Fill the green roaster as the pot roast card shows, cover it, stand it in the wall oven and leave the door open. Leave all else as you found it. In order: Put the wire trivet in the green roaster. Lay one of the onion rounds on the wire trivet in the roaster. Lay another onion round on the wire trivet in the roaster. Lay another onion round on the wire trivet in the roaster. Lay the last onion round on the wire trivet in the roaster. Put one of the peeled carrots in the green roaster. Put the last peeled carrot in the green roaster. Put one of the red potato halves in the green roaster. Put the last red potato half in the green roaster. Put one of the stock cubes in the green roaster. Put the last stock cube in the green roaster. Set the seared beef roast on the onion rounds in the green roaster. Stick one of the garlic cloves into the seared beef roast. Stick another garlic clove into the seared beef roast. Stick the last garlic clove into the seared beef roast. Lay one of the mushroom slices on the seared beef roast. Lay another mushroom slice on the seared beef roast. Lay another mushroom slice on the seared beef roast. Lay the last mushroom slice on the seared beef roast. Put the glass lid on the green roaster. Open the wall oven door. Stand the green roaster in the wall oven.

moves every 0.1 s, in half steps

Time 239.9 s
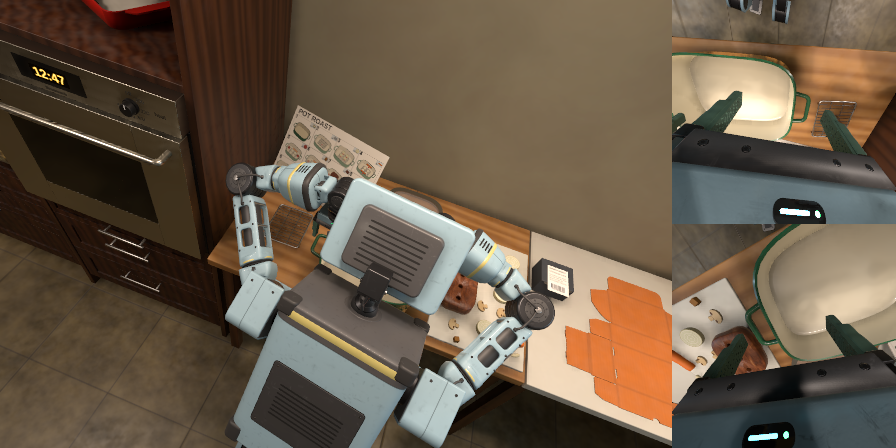C551 R601763421500600499412501548110e657722371 L531747430500600500412500548110e465720458

hold
R500494500e502514508 L500494500e507504505
R499478498e504528521 L499480498e515504512
R499462498e500526527 L499462498e520492512
R500450500502500499500e494514523 L500450500502500499500e521480510
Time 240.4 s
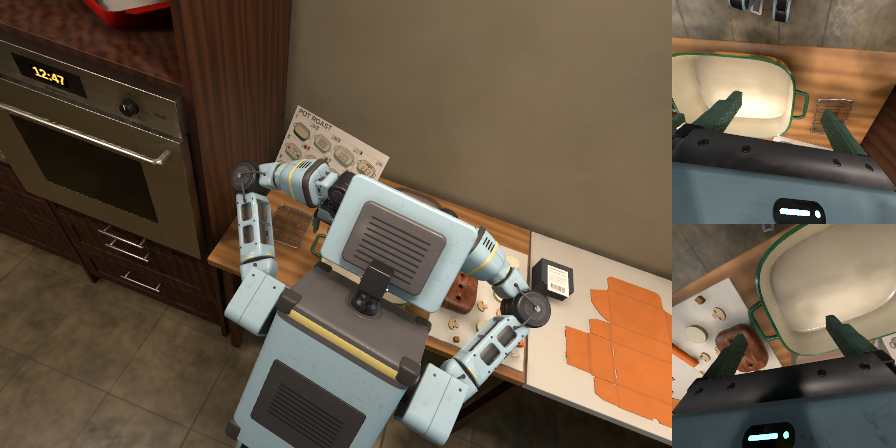C551 R601758421500600500412500548110e658726375 L531743430500600500412500548110e468719460

R500446500e490504521 L500446500e519474506
R500450500e489496517 L500450500e515472503
R500460500e488494513 L500460500e510472502
R501478502498500501500e491498509 L501476502498500501500e503478501
R501496502e497506504 L501492502
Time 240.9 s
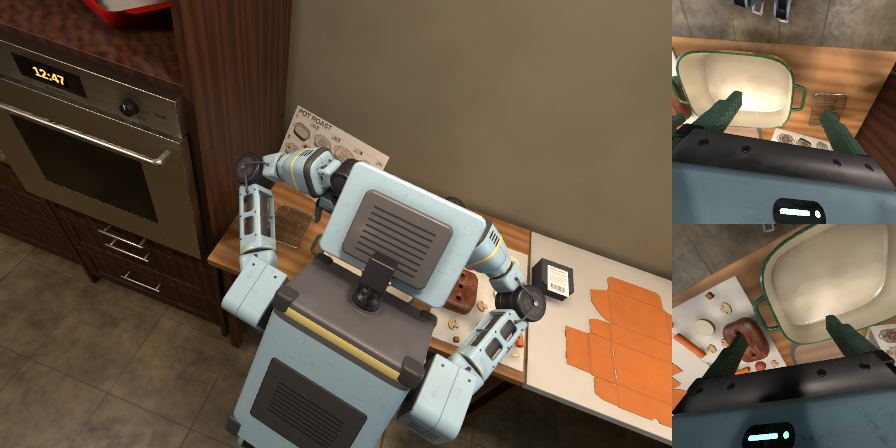C551 R601747421500600500412500548110e655725379 L531731430500600501412500547110e471712460

L501502502
hold
hold
hold
B500500501
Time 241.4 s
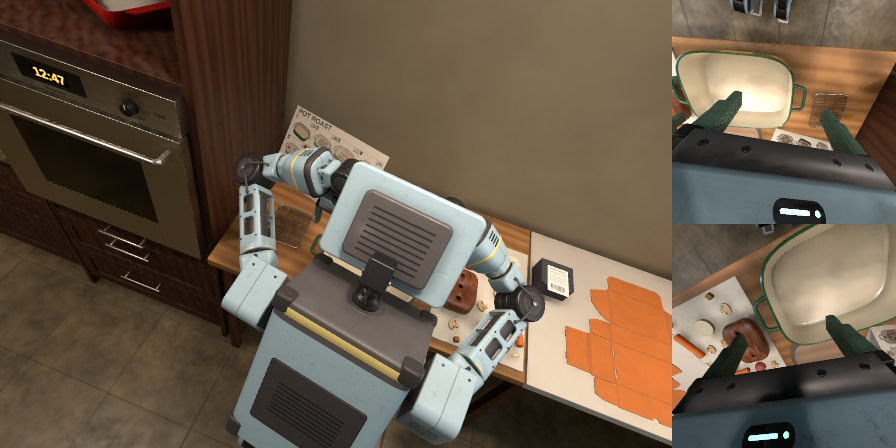C551 R601747421500600500412500548110e655726379 L531731430500600501412500547110e471712461

B500498508
B500495519
B501493531
B501490543
B502488553
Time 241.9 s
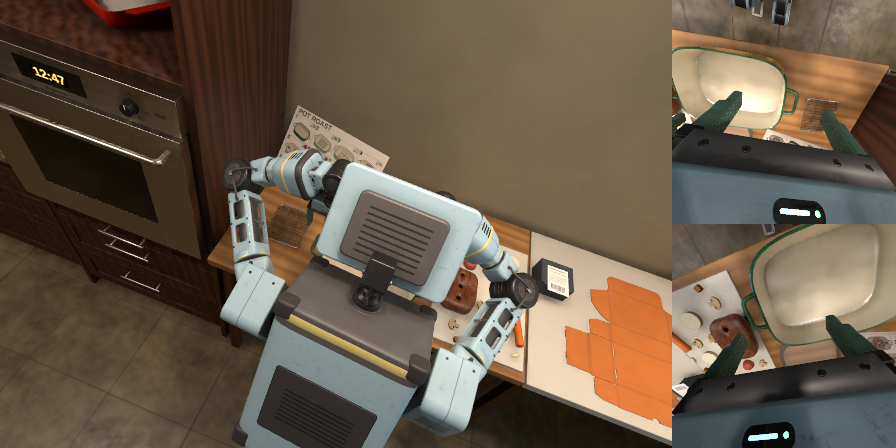C551 R596747426500600500408500540110e654726388 L525731428500600501408500540110e463712454

B502486562
B502484568
B502483574
B503482577
B503482579
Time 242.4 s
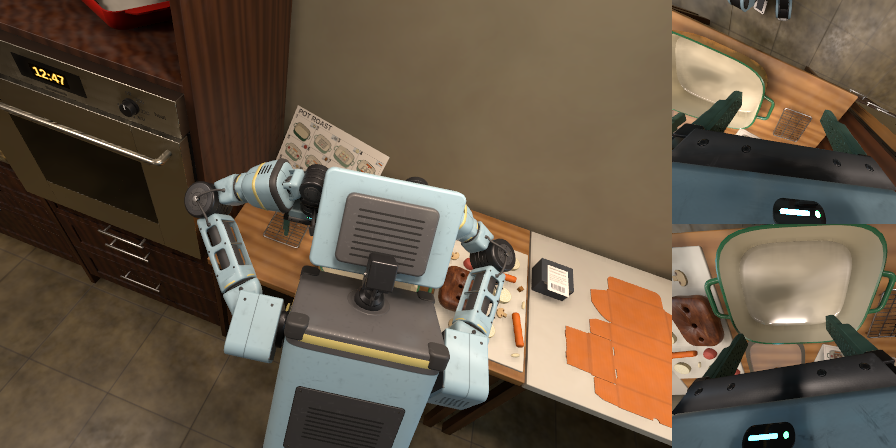C551 R578747437500600500401500512110e645726415 L509731420500600501401500512110e444712430

B502482579
B502483575
B502484570
B502485564
B502487556
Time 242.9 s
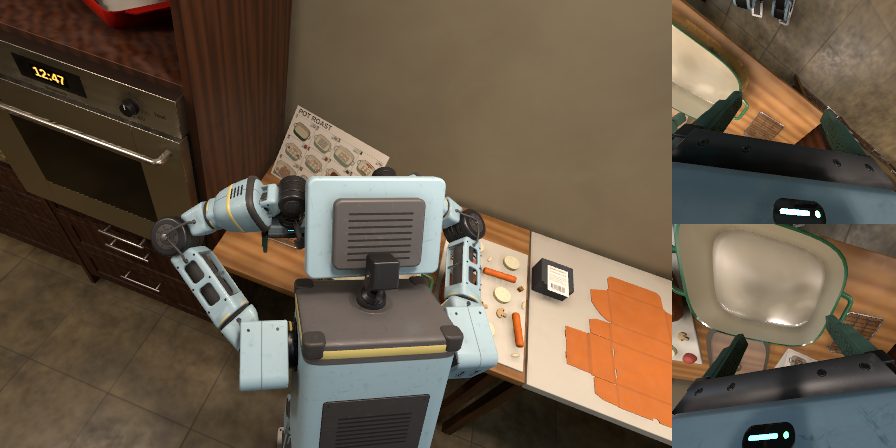C551 R558747443501600500401500486110e629726440 L497731408500600501401500485110e431712400

B502489547
B501492537
B500494525
B500497512
hold
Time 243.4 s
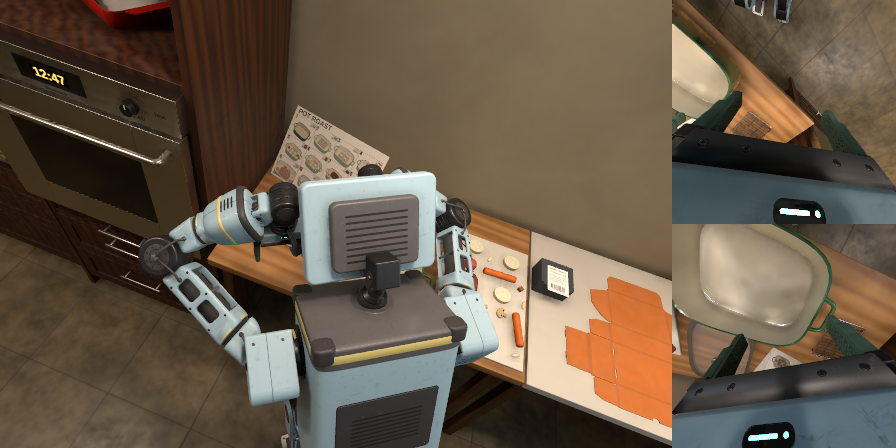C551 R551747444500600500403500476110e619726449 L493731403500600501403500476110e428712386

hold
hold
hold
hold
R486496498492506508460e504494499 L498508514500508500460e499500498
R467488499480514521460e511486497 L493520531500520500460e495502495
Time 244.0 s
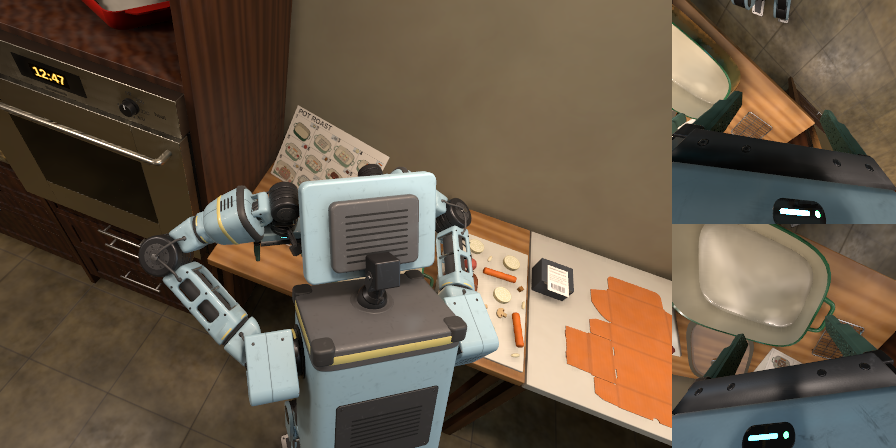C551 R550747444498600498403498478102e620725449 L493732404500600501402500478103e428712386

R438472500464524540460e516486496 L489536557499538502460e495504496
R413454501450534555473e510510501 L487548579499552502471e498502499
R399430505439542562500 L482558597499562502500e500498500
R394410515433544564500 L480564604501566502500e507490504
R401394523433542563500 L477562606503568503500e516500519
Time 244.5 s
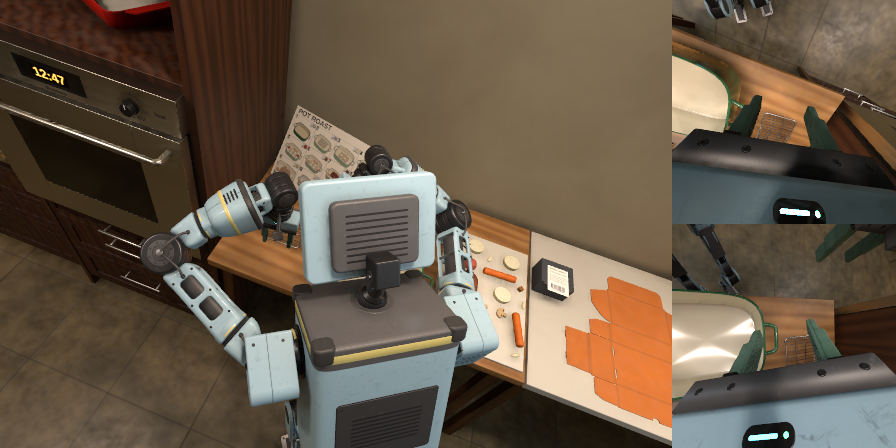C551 R527732445448577464414452520061e620729450 L489745425498600500403498525060e429712386

R413386530434542559500 L479564606503570503500e520522534
R424380541433538554500 L479564606501570502500e523538544
R434376552431536554500 L481564609501570502500e527538545
R444380561430534551500 L479566606501568504500
R455378573429534549500 L479564606501568504500
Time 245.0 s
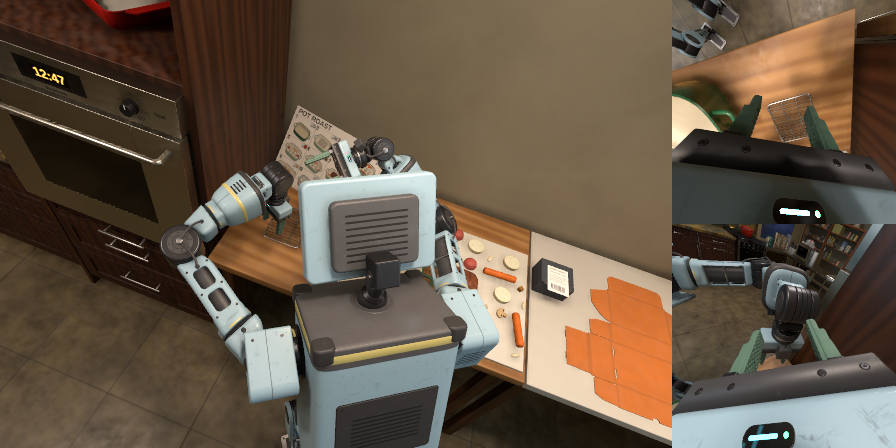C551 R508701457410516460458451576061e613737450 L483762454496600501438497578060e435720397

R468386587425534548500 L482566605499570504500
R477394599421532547500 L481564607499570504500
R488410613416530548500 L481564607499568504500e563530548
R495428623415530545500 L482564605501566504500e574526549
R503454619419528540500 L483554591501560504500e575528543
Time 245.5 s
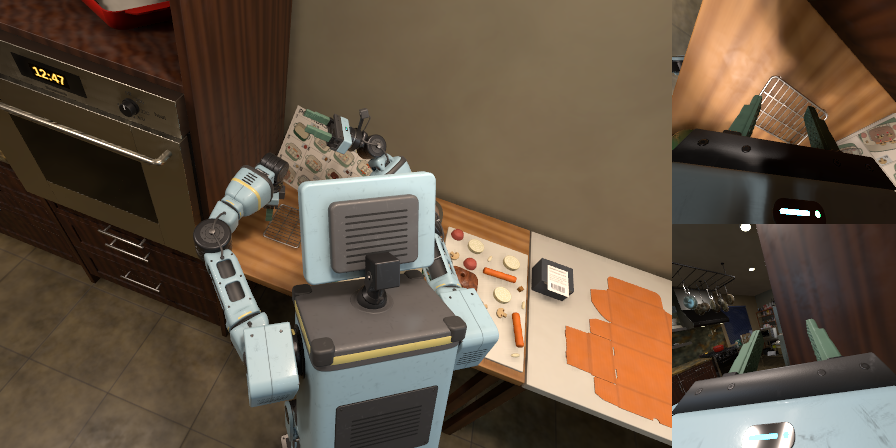C551 R502677481407464492491502600061e604742450 L478778479494600500490499599060e452730410

R507474604426524534500 L488542575501550502500e576528540
R507498602427522532500 L491540564501540502500
R511516611418524534500 L492530552501532502500
R513542618410526533500 L495520534501522502500
R518568609407528530500e509430496 L498510516
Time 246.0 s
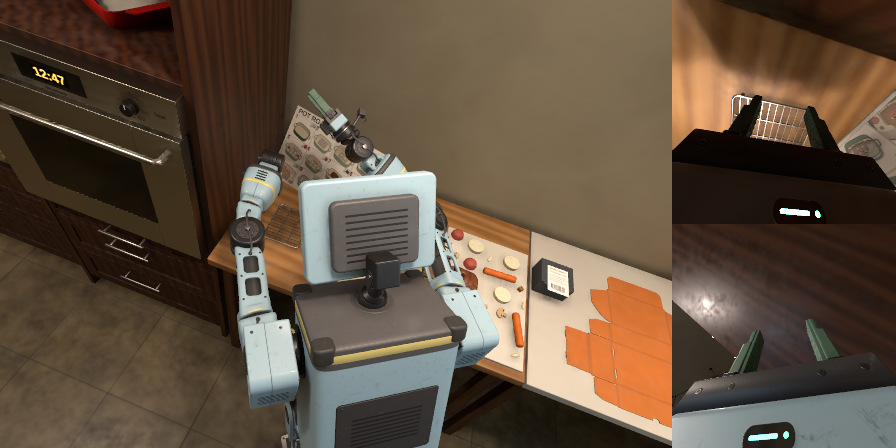C551 R504676513428453551500574568061e605733450 L474788496493600502530500595060e471735418

R516592594408528527500e489450495
R512616576407528522500e479466494 L499500502
R509626556407528520500e471478492 L499498502500500500500
R510642530407528514500e471492494
R508642500411526509500e468500495
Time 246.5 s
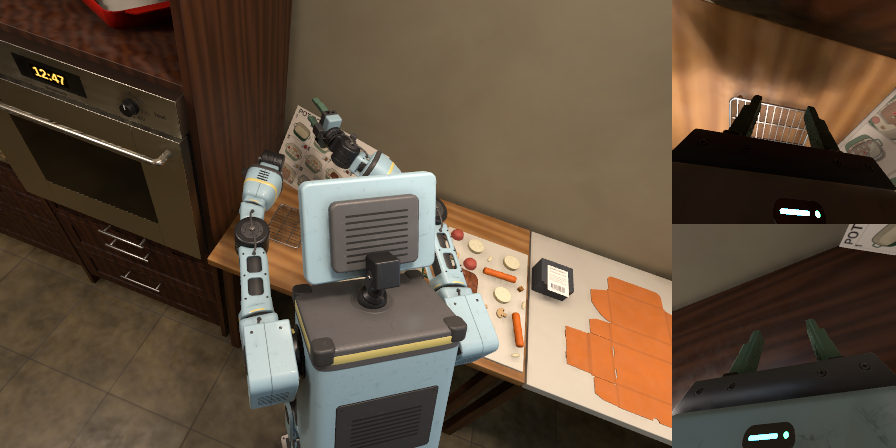C551 R508706532452502588489599491061e600725448 L474789497492600502531500595060e473736419

R506646477414526505500e466508495
R506642462416526504500e462514494
R511638443416526498500e465514492
R516624426415524491500e463508490
R522604404420522482500e464502488
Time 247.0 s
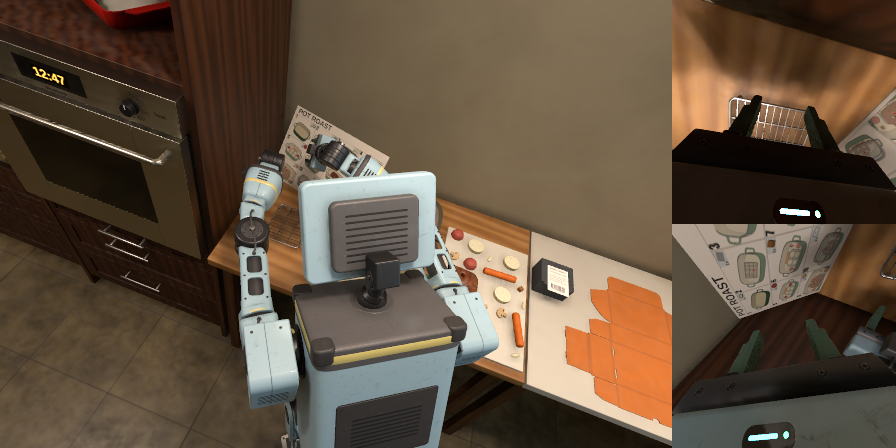C551 R511743520472567569478566428061e591728447 L474789497492600502531500595060e473735419

R527586385423520477500e468496489
R530574375426520474500e470500488
R532570376428518474500e469508492
R526580389436516476500
R523594409448514479500
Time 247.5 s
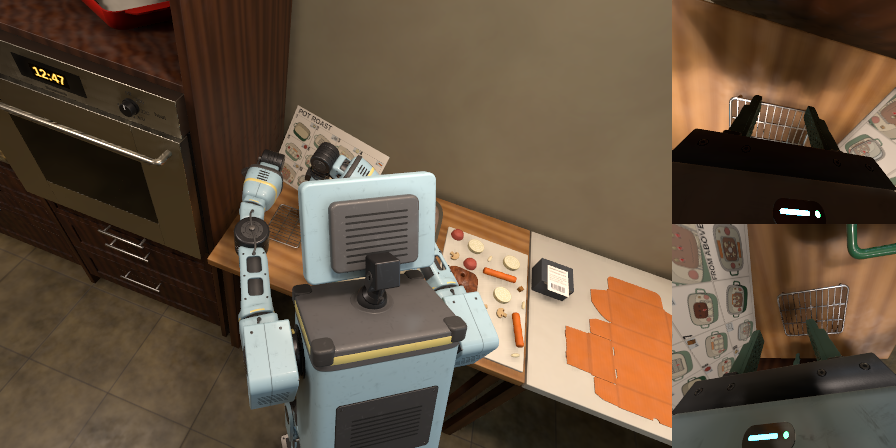C551 R518764489498599515472514405061e584731445 L474789497493600502531500595060e473736419

R516606440464510486500
R507608473483504493500
R504584493494502498500
R500554500
R499528502500500500500
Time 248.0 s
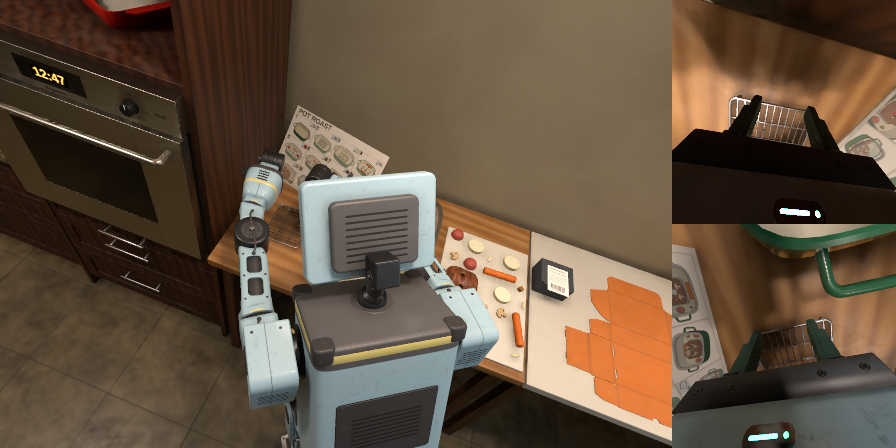C551 R520788480505600498468500405061e584745445 L474789497492600502531500595060e473735419

hold
hold
hold
R499508502 L502506494
R497520503500498500500 L502516486
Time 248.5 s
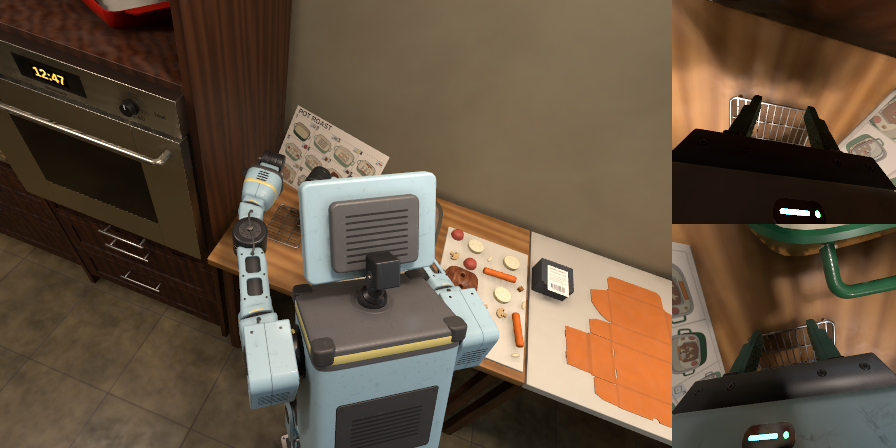C551 R520790481505600498468500405061e584746445 L475789496492600502531500595060e472736419

R496544501 L499542487
R496562501e501526496 L500566494
R499562502e503526497 L501568498
R501550502e503522497 L500554500
R500536500 L500538500
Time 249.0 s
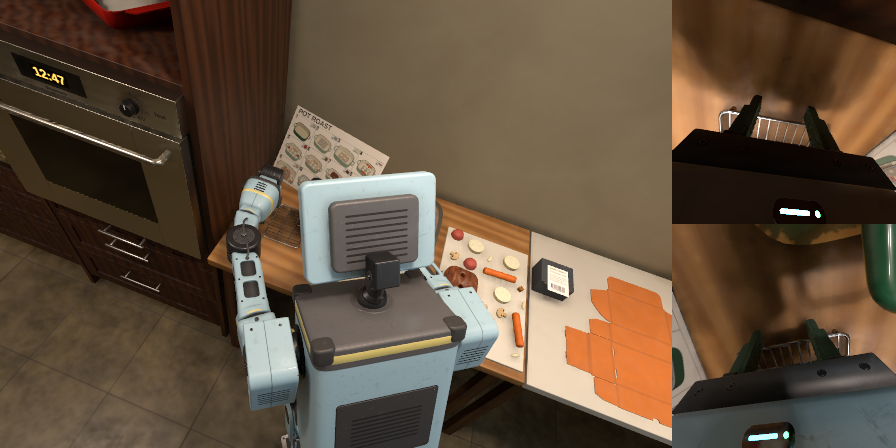C551 R520803481505600498469500405061e584752444 L474803495492600502531500595060e468743417

R501526498 L501526498
R500514500 L501514498
hold
hold
hold
R494502500 L504500499
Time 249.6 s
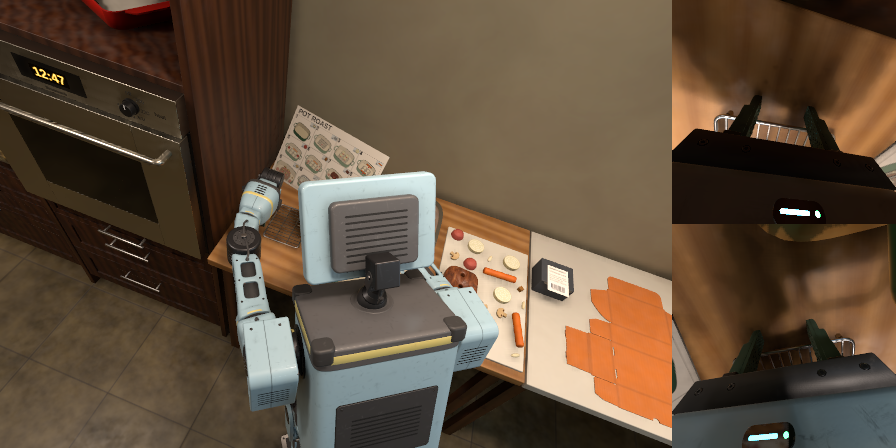C551 R520807481505600498469500405061e584754443 L475807494492600502531500595060e468745417

R484502504 L516500496
R478502506 L520500495
R480502505 L514502495
R487502503 L507502498
R487502503 L515502498
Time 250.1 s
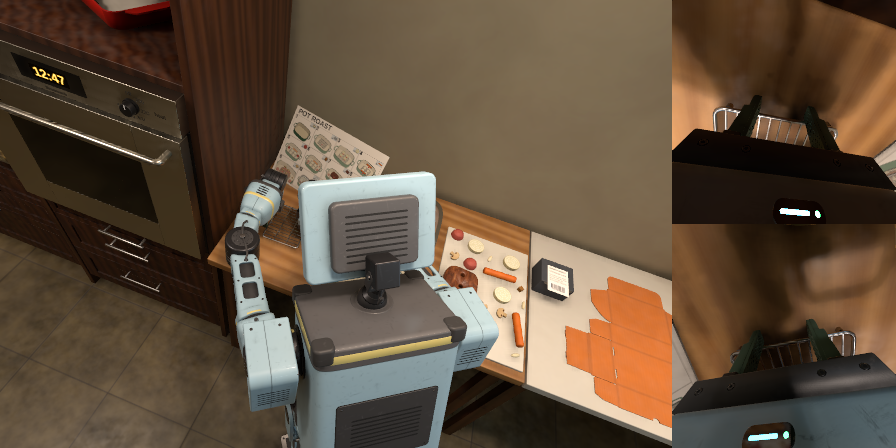C551 R517807482506600498469500405061e578753441 L477807494492600503531500595060e467745417

R487502503 L518502497
R484502504 L520502495
L522502496
hold
R485502502
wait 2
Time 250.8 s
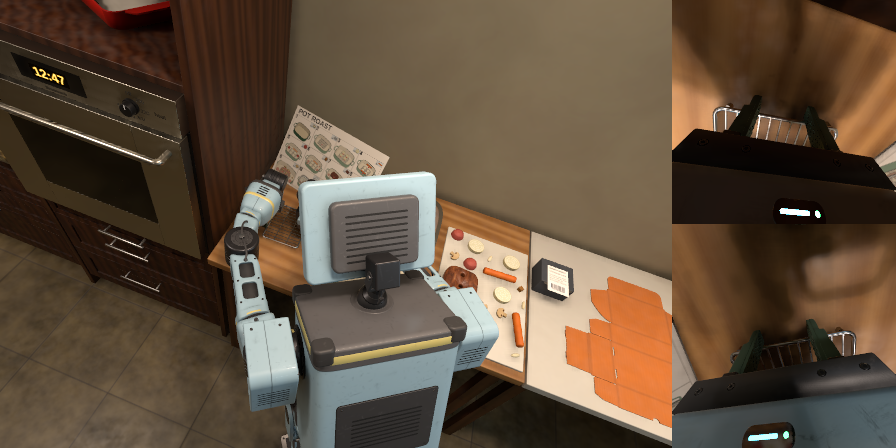C551 R517807482507600498470500405061e577752441 L476807493490599503530500595060e466745417

R485490502 L524490496
R485476502 L524476496
R485450502 L524452496
R485428500 L524432494
R485410500 L524416494
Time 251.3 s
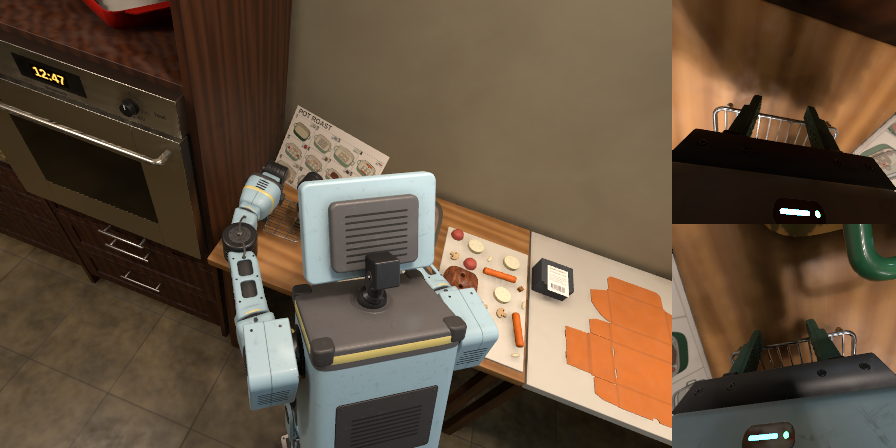C551 R517798482507600498470500405061e577748441 L476797494490599503530500595060e465740417

R485406502 L524412494
R487404501503500505500 L525412492499502496500
R494408500503496505500 L531414486497498495500e505452497
R516426494500486506500 L549430466497488495500e486460490
R539448488500472506500e567478527 L570452442497476495500e468474487
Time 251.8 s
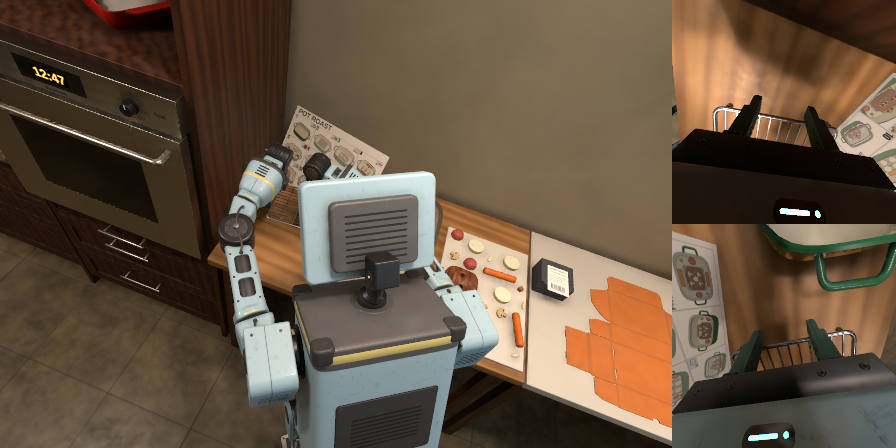C551 R521775481507600498478500402061e580737443 L480774489489599503522500598060e464729416

R552474485501464504500e587480532 L584478428498466493500e464490482
R554488484501462504500e591478525 L590492421498464493500
R551496481500462506500e586478519 L593500418498464493500
R549494480500460506500e582470512 L595498418498464493500
R547496480499460504500e573474506 L599498419498464493500
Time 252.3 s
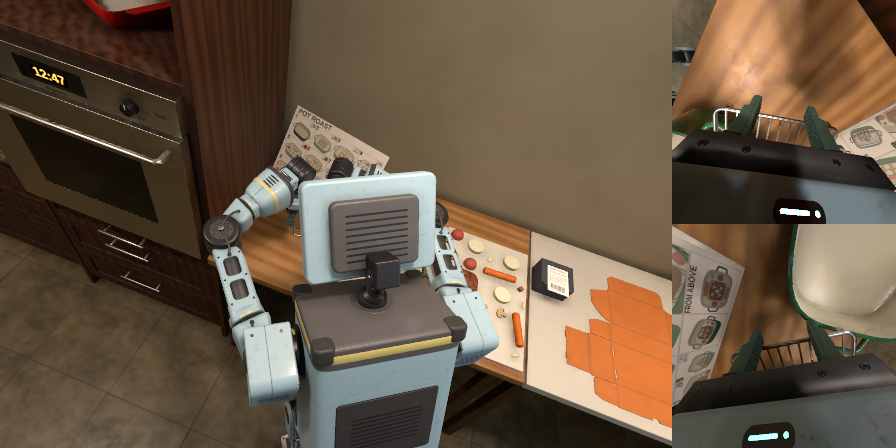C551 R537773477508600501512500401061e604732450 L496773472489599500488499599060e455727412

R545496479499462504500e565486503 L600498422498464493500
R541496478498462506500e560498502 L600500422498464493500
R539496478498462506500 L602500422498464493500
R538498475498462506500 L604498423498466491500
R537502473499462504500 L606502425500466492500
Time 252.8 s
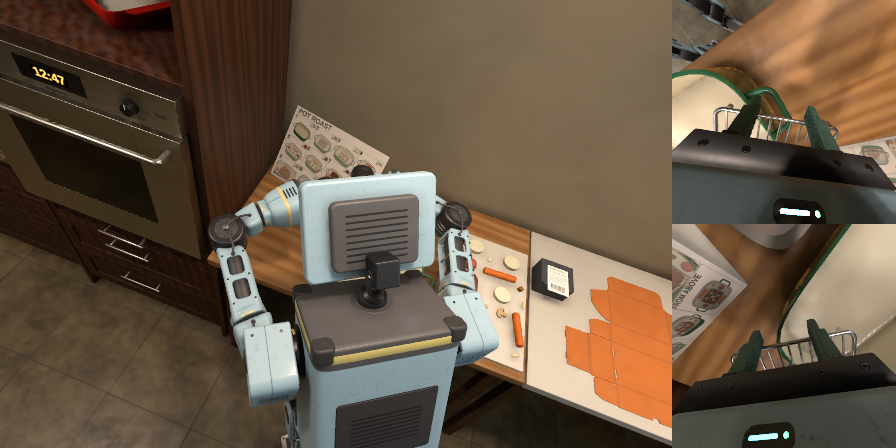C551 R553773472507600503549499413062e622731450 L517773452490599496451498587061e458727413

R535500472499464504500 L607502428500466494500
R533500470498464506500 L606502430500466494500
R532502467498464506500 L608502432500466494500e561494519
R532502465499462504500 L607502434500466494500e566488516
R531502463499462504500 L609500436502464492500
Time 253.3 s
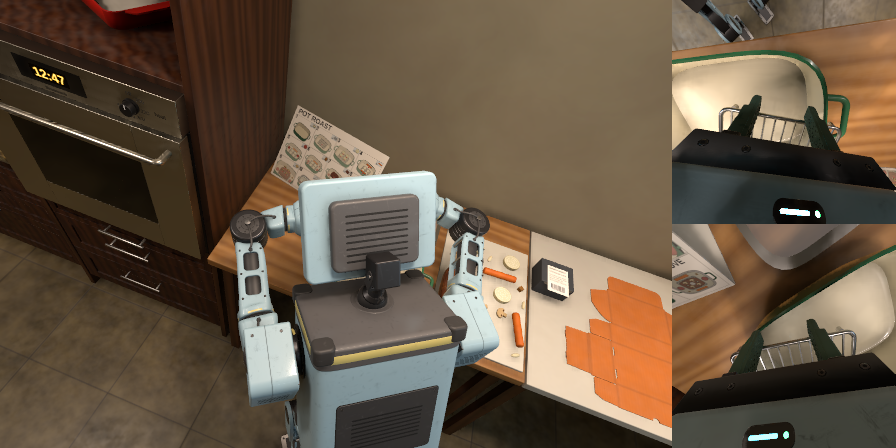C551 R566774466506600506577499437062e637732447 L541774434492599493423498563061e472726418

R531502461497464503500 L605500442504464493500
R530506460497466503500 L600504446502468494500
R527502464497468503500 L589502454501472496500
R517502469497476503500 L569500469503478497500
R508502477497486503500 L544498483504486495500
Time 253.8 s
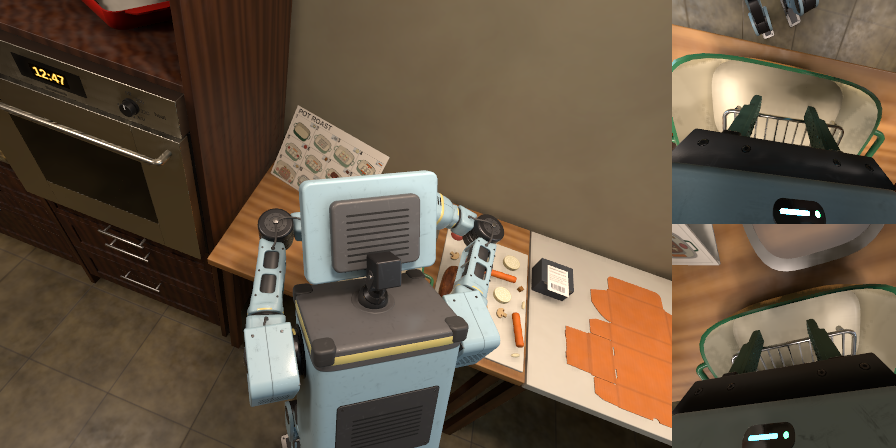C551 R575774459503600507593500464061e648734443 L563775420495600492407498536061e489725420

R502500486 L524498496
hold
hold
hold
R494508492 L503506505
R491520489 L501518504
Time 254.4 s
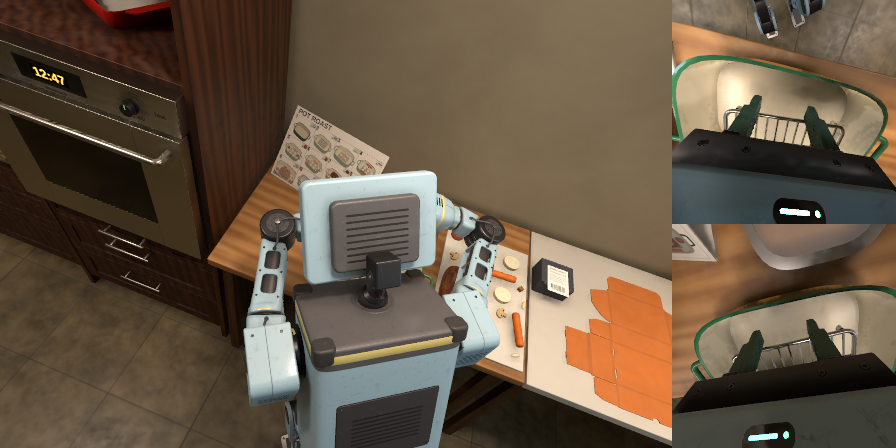C551 R576776458502600507594500467061e649734442 L565776418497600492406500533061e491725420

R491540489 L499538504
R489556489 L499554504502502499500
R492570492e499528502 L501568504e497530503
R494578492 L503576505e499532504
R496578493 L504576507
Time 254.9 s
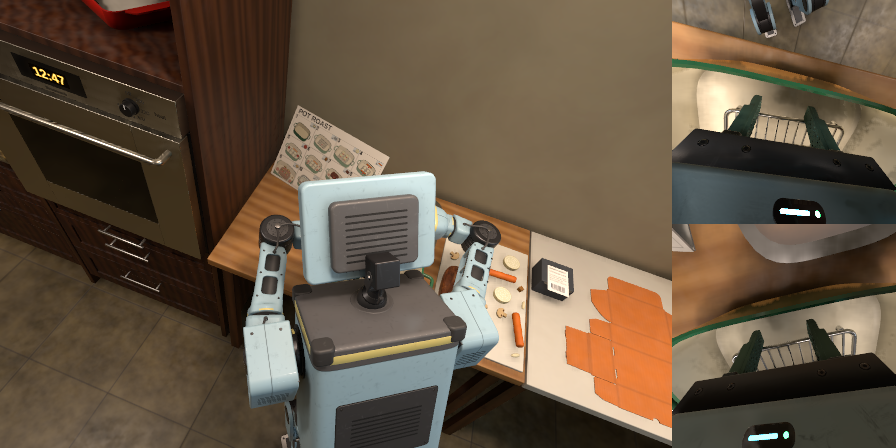C551 R575792457503600507594500467061e649741443 L564793418497600492406499533061e490733421

R496572493 L504570507
R496562493 L504558507
R496546493 L505542505
R495528495 L505526505
R496516493 L504514507
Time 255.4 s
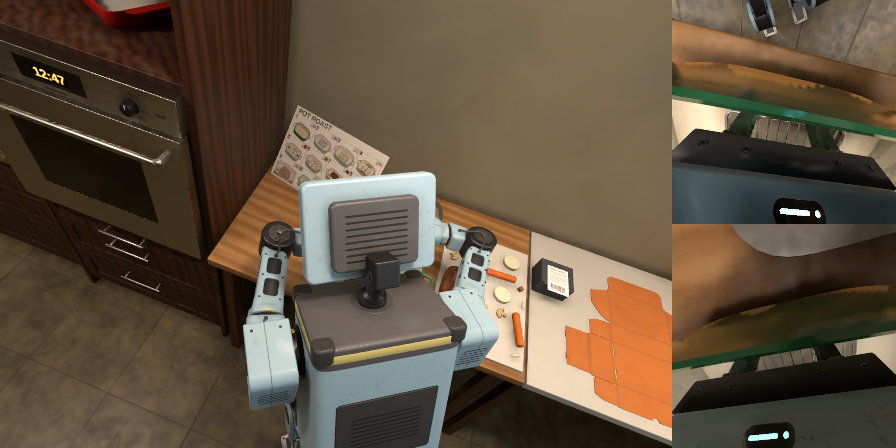C551 R575805457502600507594500467061e650748442 L565805418497600492406499533060e490740421

R496508493 L502510509
R495504495 L502506507
R498504501 L500504500
R500504508 L498504493
R503502513 L495502486
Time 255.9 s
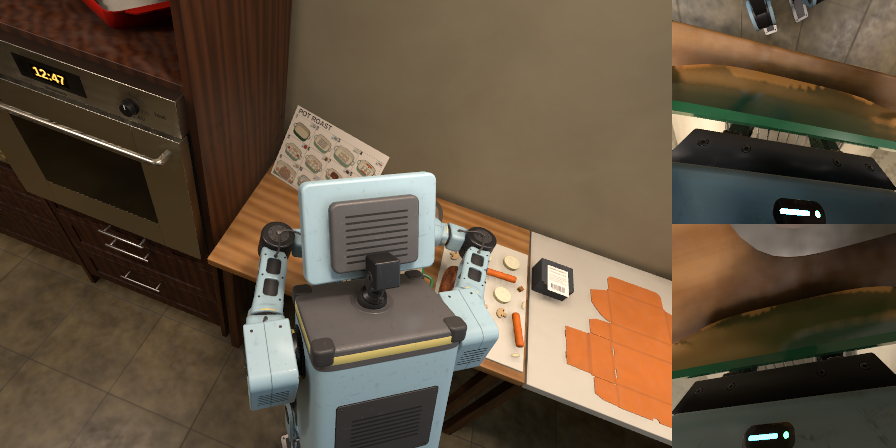C551 R575805458502600506594500466061e650749442 L564805417497600494406500534060e490741421

R506502516 L494502484
R505502512
hold
hold
hold
R502486501 L500486500
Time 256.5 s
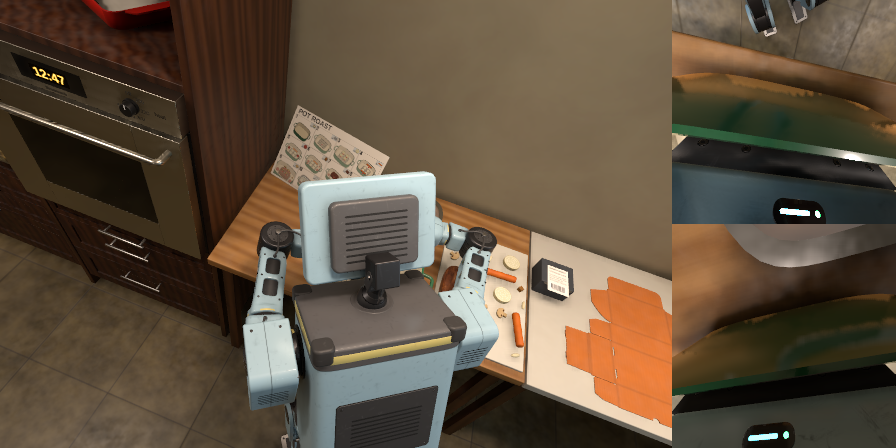C551 R575805459502600506594500466061e650749442 L564805415497600494406500534060e489741421

R502464501 L500464500
R500428500e499460504 L500430500e496458499
R498400499 L498402499e499444498
R498386499 L496382499e495434495
R501392498 L486382498e488438492
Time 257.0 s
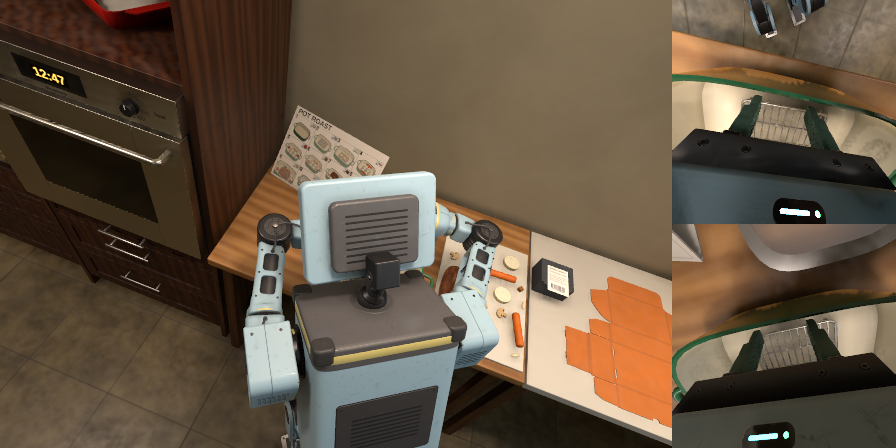C551 R576788459502600506594501466061e650738442 L563788415498600494406500534060e488729420

R500416500 L453402497e453448489
R500448500 L414430495
R498474499 L387458496
L375478495
L371488494
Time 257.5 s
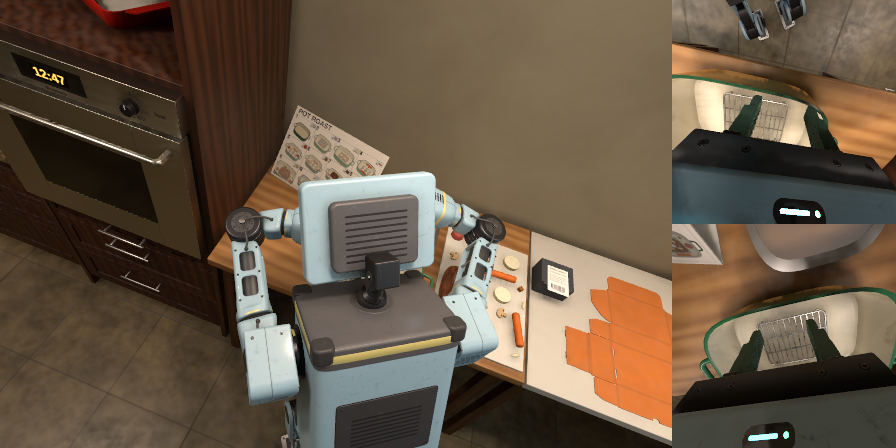C551 R575772459502600506594501466061e649733443 L541768414498600494406500534060e466722415

L371490494
L373492494e381506436
L373494494e385512427
L371496494e394512417
L372502492e398504404
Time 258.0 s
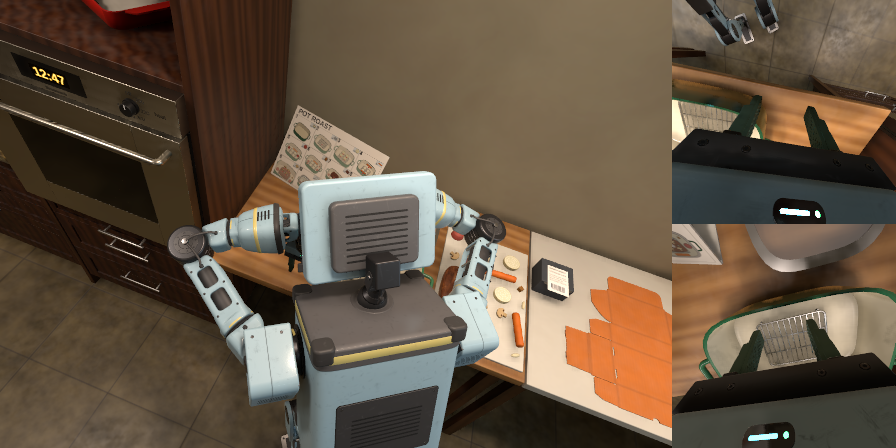C551 R576773459502600506594500466061e649733443 L507765412498600493406500534060e435725398

L373498494e407500392
R500500500 L373502494e419512393
L373506494e430522392
L373508494
L377508495
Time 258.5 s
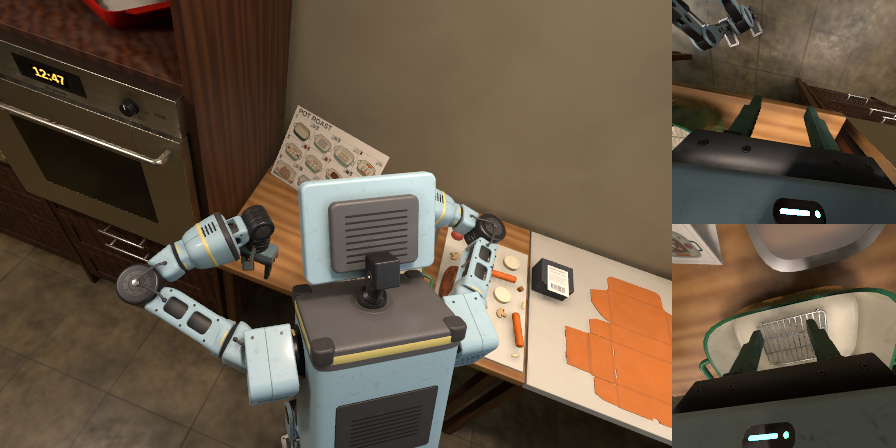C551 R575772459502600506594500466061e649733443 L473766410498600493406500534060e415729369

L387508496
L416506496
L447504498
L475502501
hold
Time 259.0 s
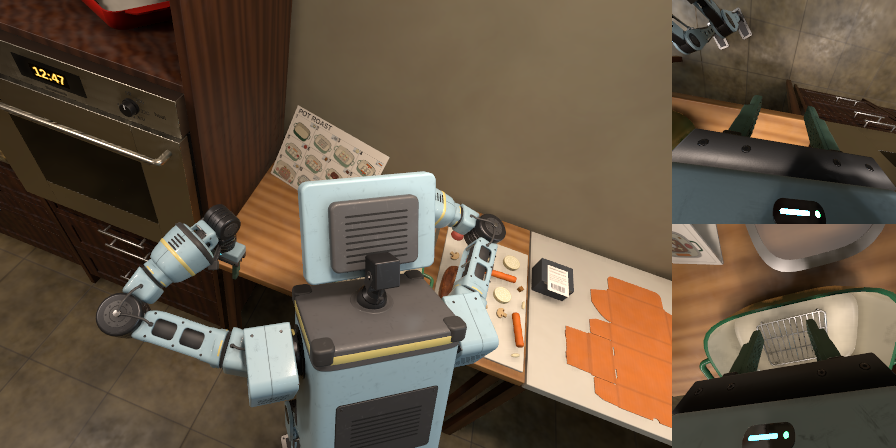C551 R575772459502600506594500466061e649733443 L453767409498600493406500534060e410732354

hold
hold
B500500496
B499500483
B498500466
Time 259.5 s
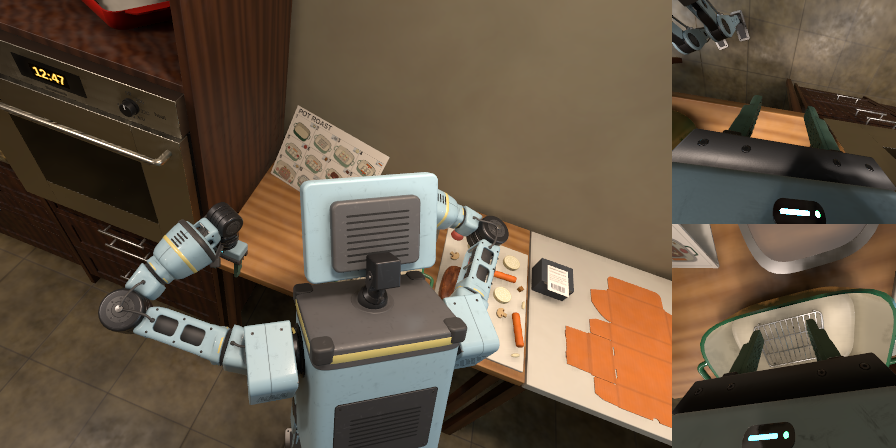C551 R579772458502600506593500463061e651733441 L456767412497600493407500537060e410732357

B497500450
B497499440
B497499434
B496499434
B496499440
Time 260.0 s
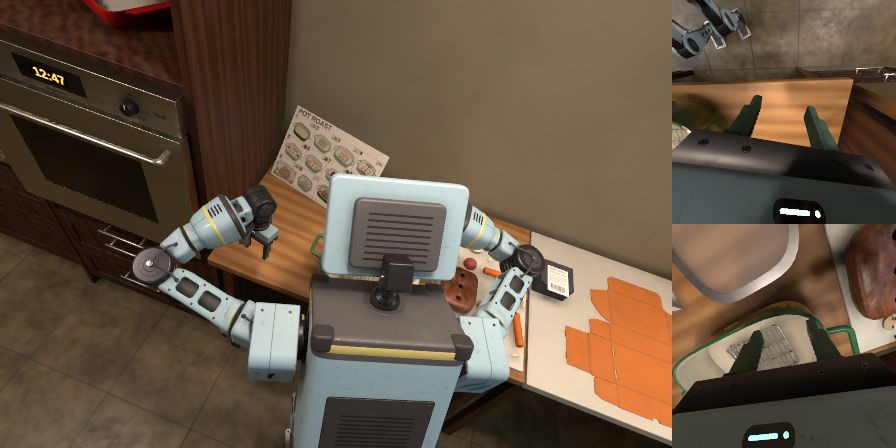C551 R607772448503600506582500443061e672733416 L476767431495600494418500557060e419732387

B497500450
B498500464
B499500482
hold
hold
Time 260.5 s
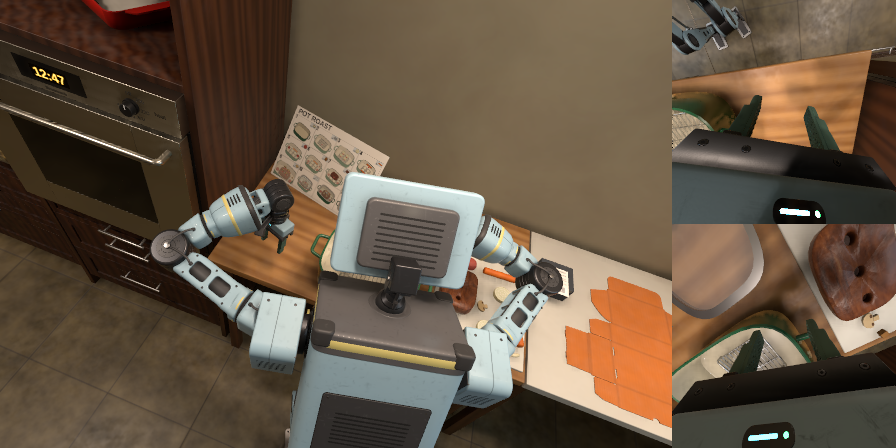C551 R617772443504600505577501436061e680733402 L485767437495600494423500564060e426732401

hold
hold
hold
R511504507500504500526
R525506516500508500500
R551514532498514502500
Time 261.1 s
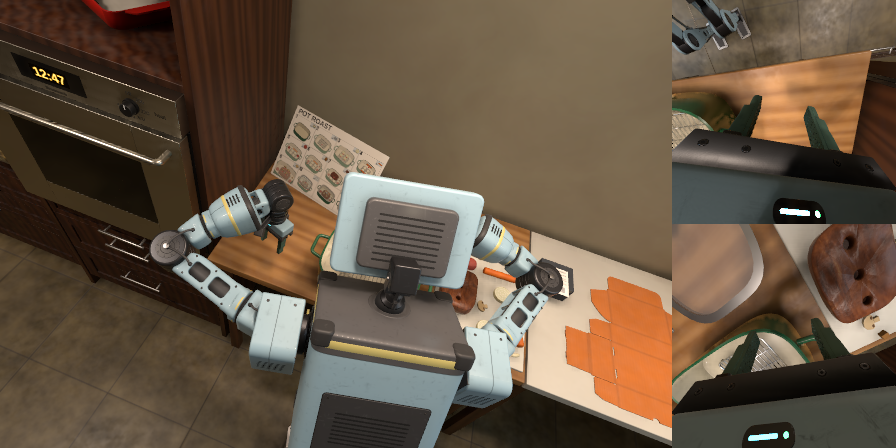C551 R619773444504600505575500434073e681733401 L485767437495600494423500564060e425732401

R570520544498520502500
R585524553498526502500
R591524559500528502500
R593526561500530502500
R593526561500530502500e507504491
